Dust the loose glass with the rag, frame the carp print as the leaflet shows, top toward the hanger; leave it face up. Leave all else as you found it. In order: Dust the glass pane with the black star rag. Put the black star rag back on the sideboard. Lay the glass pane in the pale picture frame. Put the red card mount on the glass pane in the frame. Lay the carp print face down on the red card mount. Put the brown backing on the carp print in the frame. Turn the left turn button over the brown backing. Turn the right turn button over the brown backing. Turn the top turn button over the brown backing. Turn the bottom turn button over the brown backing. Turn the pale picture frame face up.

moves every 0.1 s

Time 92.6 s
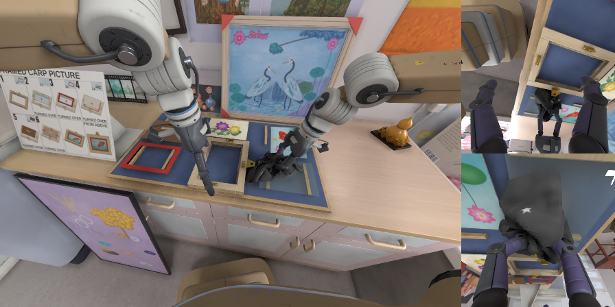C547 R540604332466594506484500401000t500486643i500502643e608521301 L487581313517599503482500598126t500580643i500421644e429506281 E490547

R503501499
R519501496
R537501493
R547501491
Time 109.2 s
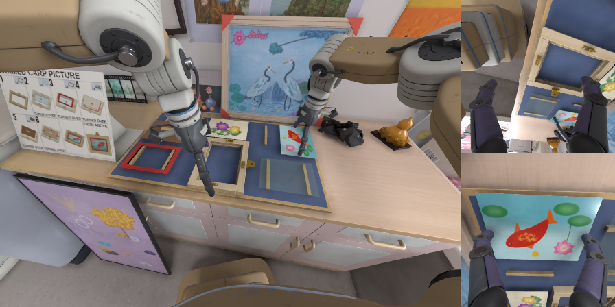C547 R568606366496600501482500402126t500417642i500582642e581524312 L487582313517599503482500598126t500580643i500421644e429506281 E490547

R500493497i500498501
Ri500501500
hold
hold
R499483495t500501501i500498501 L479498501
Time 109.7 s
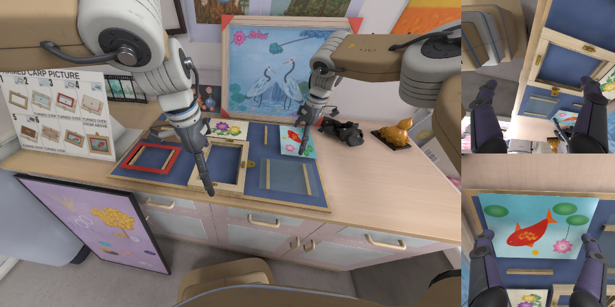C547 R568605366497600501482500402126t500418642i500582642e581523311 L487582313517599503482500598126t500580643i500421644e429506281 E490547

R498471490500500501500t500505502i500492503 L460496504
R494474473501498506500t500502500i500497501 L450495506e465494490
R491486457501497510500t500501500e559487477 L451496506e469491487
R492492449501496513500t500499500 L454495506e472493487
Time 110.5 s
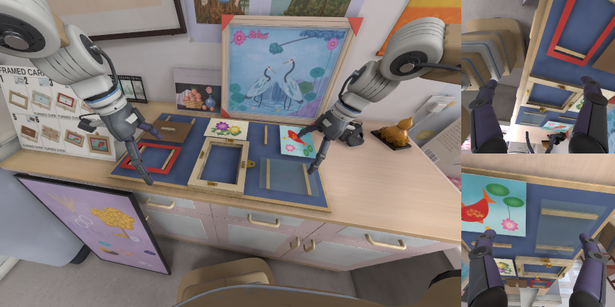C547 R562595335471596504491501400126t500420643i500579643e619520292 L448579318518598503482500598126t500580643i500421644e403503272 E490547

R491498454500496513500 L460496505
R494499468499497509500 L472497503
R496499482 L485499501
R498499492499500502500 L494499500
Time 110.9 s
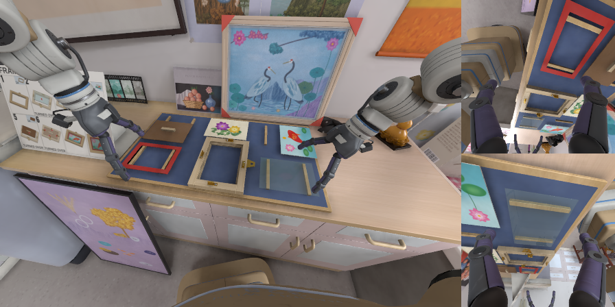C547 R559594322459591503494501400126t500420643i500579643e628526283 L436578321517598504483499599126t500580643i500421644e398503269 E490547

hold
hold
hold
L499499499
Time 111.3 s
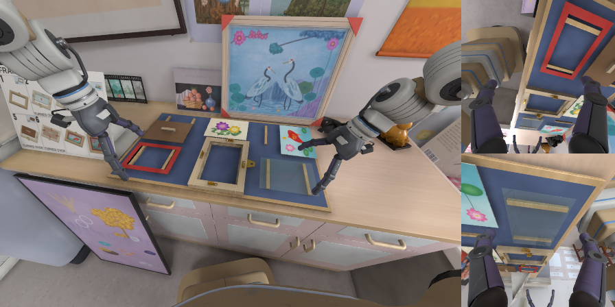C547 R559594321458591503494500400126t500420643i500579643e629527283 L436578321517599504483499599126t500580643i500421644e398503269 E490547

hold
hold
R499498499
hold
hold
R499498500
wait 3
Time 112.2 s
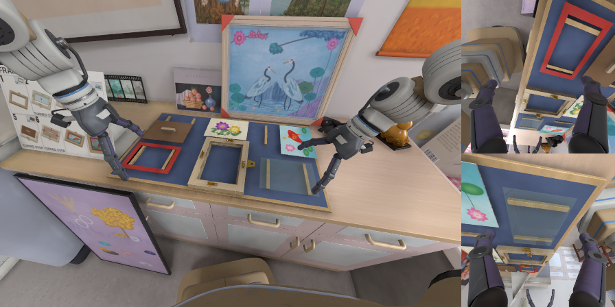C547 R559594321458591503494500400126t500420643i500579643e629526283 L436578321517599504483499599126t500580643i500421644e398503269 E490547

R490506502500499500500
R480513504e487497517
R476517505e484498520
R479516504e487501517
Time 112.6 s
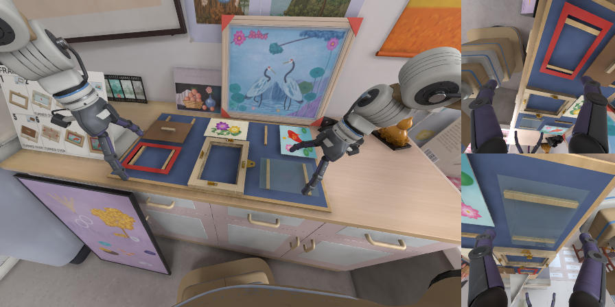C547 R552599323458591502495500400126t500420643i500579643e624526288 L436578321516599504483499599126t500580643i500421644e398503269 E490547

R486516501
R493515500
R498513499
R500511499
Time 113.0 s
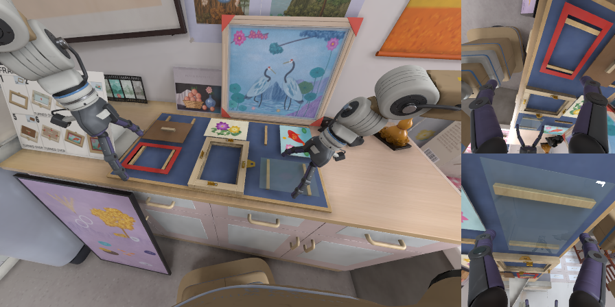C547 R549606324458591502495500400126t500420643i500579643e622528292 L436578320517599504483499599126t500580643i500421644e398503269 E490547

R500507499
hold
hold
hold
Rt500507503i500496502
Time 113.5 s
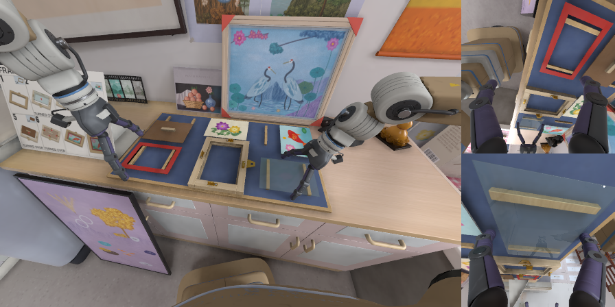C547 R549608324458591502495500400126t500420643i500579644e622529292 L436578321517599504483499599126t500580643i500421644e398503269 E490547

hold
Ri500496503
Ri500496502
Ri500495501
Rt500503501i500494501
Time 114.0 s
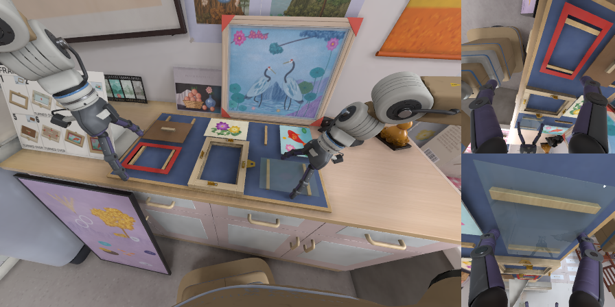C547 R549608324458591502495500400126t500426645i500574646e622529292 L436578321517599504483499599126t500580643i500421644e398503269 E490547

Rt500506501i500496501
Ri500498501
Rt500506501
hold
Rt500501501i500497501
Rt500506502i500488503
Rt500511503i500481505
Rt500515504i500477506
Ri500479505
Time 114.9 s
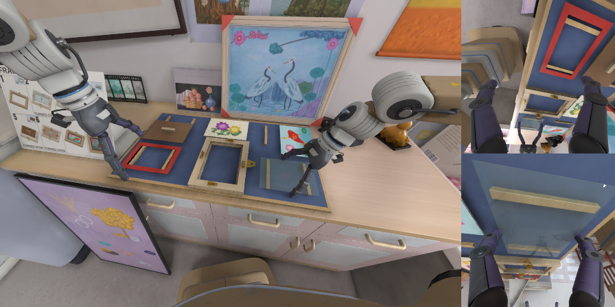C547 R549608324458591502495500400124t500430646i500571647e622529292 L436578321517599504483499599126t500580643i500421644e398503269 E490547

Rt500515503i500479505
Rt500514503
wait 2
R500496498
R499490498
R499478499
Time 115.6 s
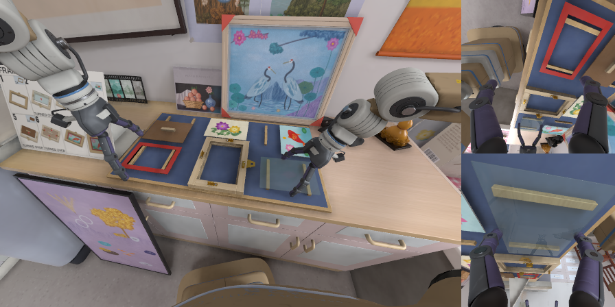C547 R549605324458591502495500400124t500430646i500571647e622528292 L436578321517599504483499599126t500580643i500421644e398503269 E490547

R498469499500501500500
R490464499499505500500
R479467499498510499500
R470478499497515498500e476480515
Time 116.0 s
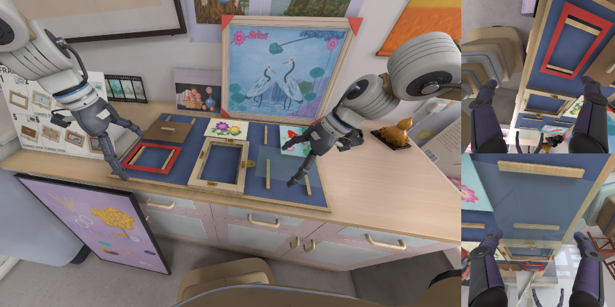C547 R543592324459591505485499401124t500430646i500571647e620522292 L436578321516599504483499599126t500580643i500421644e398503269 E490547

R466489499497518498500e471482518
R465494499497519498500
R464496499497519498500
R464496499497519498500
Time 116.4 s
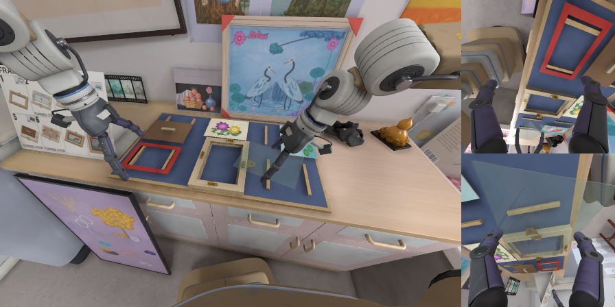C547 R529591324465593511458495409124t500430646i500571647e607516300 L436578320516599504483499599126t500580643i500421644e398503269 E490547

R464496499497520498500
R465496499497519498500
R464496499497519499500
R464496499497520499500e452490507
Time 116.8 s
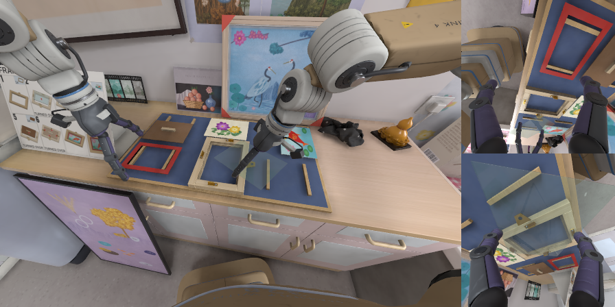C547 R514590324472595516434493425124t500430646i500571647e589511306 L436578320517599504483499599126t500580643i500421644e398503269 E490547

R465496499497520498500
R465495499498519498500
R464495499498519498500
R465496500497519498500
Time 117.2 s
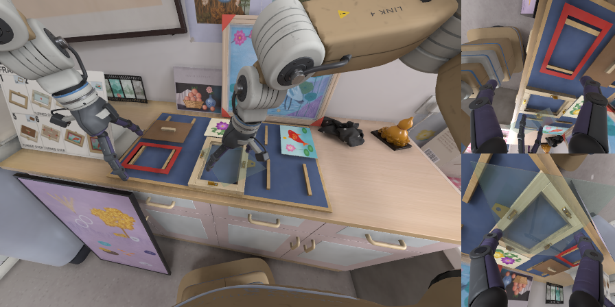C547 R499589325480596519416493447124t500430646i500571647e568508306 L436578320517599504483499599126t500580643i500421644e398503269 E490547

R466496500497519498500
R468496499498518499500
R471497499498516499500
R481497499499511500500
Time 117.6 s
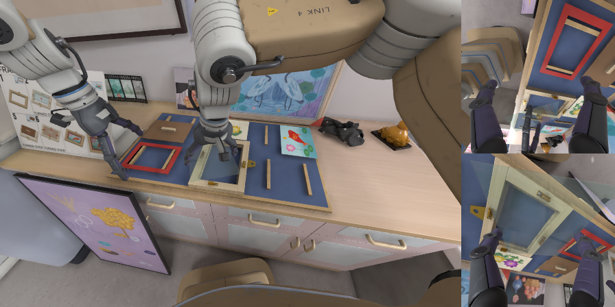C547 R486588325488597518405494469124t500430646i500571647e549508303 L436578320517599504483499599126t500580643i500421644e399503269 E490547

R491498500500506500500
R498498500
hold
hold
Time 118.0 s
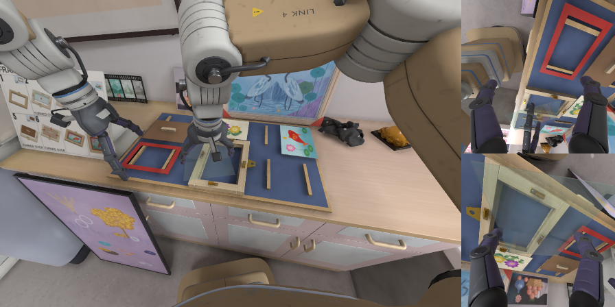C547 R485588325488597519404494472124t500430646i500571647e545509302 L436578320517599504483499599126t500580643i500421644e399503269 E490547

hold
hold
R503499498
hold
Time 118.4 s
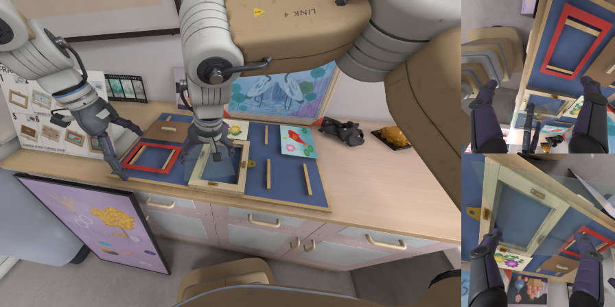C547 R485588325488597519404494472124t500430646i500571647e546509302 L436578320517599504483499599126t500580643i500421644e399503269 E490547

hold
hold
hold
B503505491
B507514475
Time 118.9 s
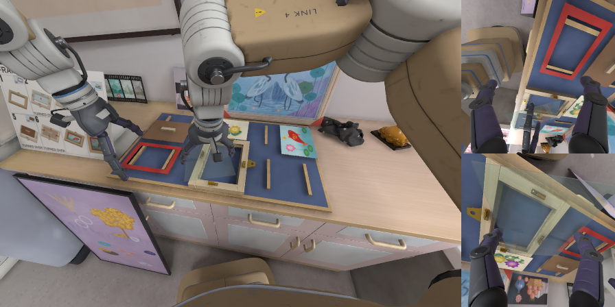C547 R485588325488597519404493472124t500430646i500571647e545509302 L436578320517599504483499599126t500580643i500421644e398503269 E490547

B511524458
R499499500 B514532444
B517536436
B517536434
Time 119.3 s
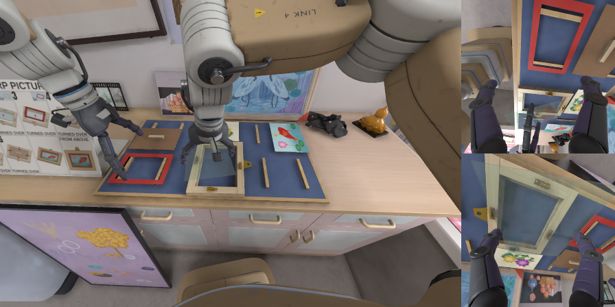C547 R485588325488597519404493472124t500430646i500571647e546509302 L436578321517599504483499599126t500580643i500421644e399503269 E490547

B516534438
B514530447
B510522461
B505511480
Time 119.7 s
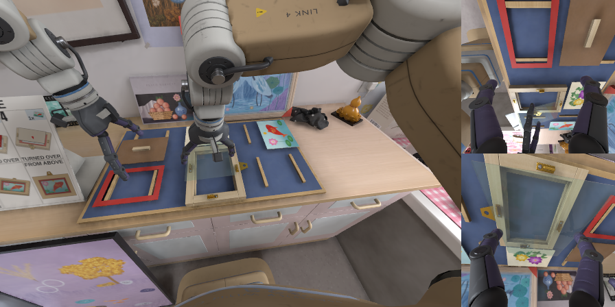C547 R486588325488597519404494472124t500430646i500571647e547509302 L437578320517599503483499599126t500580643i500421644e400503269 E490547

hold
hold
hold
hold
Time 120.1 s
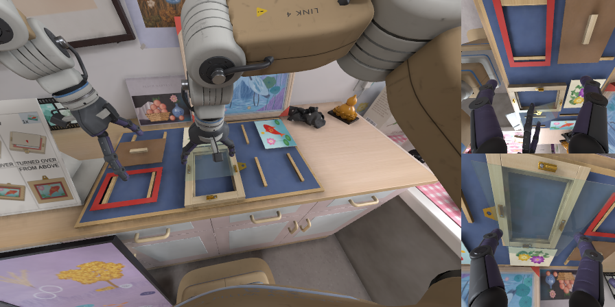C547 R485588325488597519404493472124t500430646i500571647e546509302 L436578320517599504483499599126t500580643i500421644e398503269 E490547

R501507500e499502501 L500499499
R503515500500501500500e500504502
R504517500e500507503
R504516500e500509504
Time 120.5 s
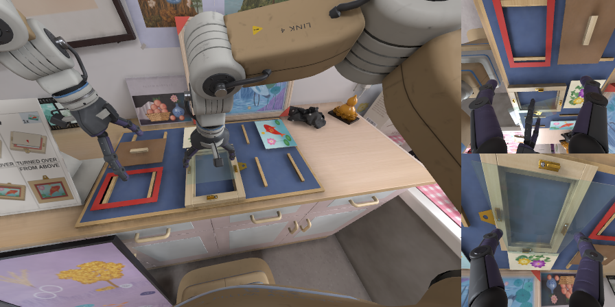C547 R486593325488597519404494473124t500430646i500571647e546510302 L436578320517599504483499599126t500580643i500421644e399503269 E490547

R503509500
R502504499
R501500499
hold
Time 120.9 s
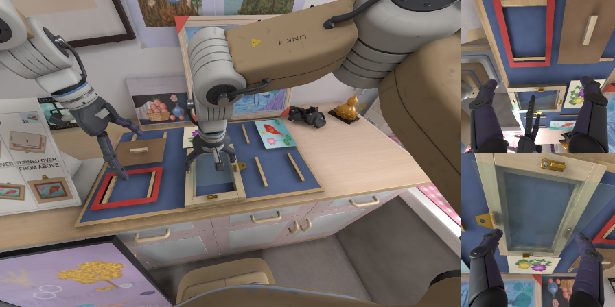C547 R486596325488597519404494473124t500430646i500571647e546511303 L436577320517599504483499599126t500580643i500421644e399503269 E490547

hold
R502502500500501500500
R502506501499502500500
R502506501
R501503500
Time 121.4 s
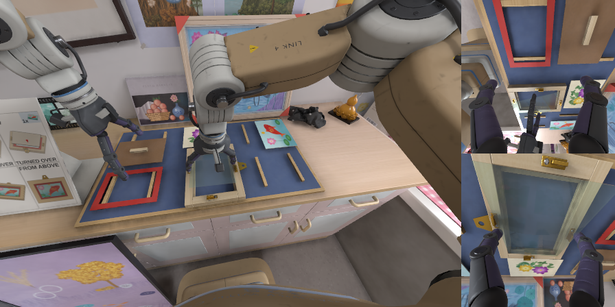C547 R487598326489598518403494475124t500430646i500571647e545513304 L436578320517599504483499599126t500580643i500421644e399503269 E490547

R502502499
R503502499
R503503501499500498500
R501504502497499496500
